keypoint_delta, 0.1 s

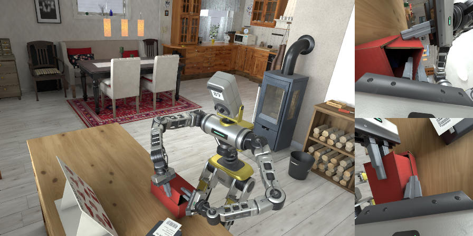R 11 859 1009, 31 93 -19, -76 13 -63, 0. L 80 848 1024, -63 1 77, 28 -93 24, 8. Base. Camera 1795, 2 40 92, 100 -6 0

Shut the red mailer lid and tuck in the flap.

R496478502503500501503500501 L500503499496507497501492501 B500500500
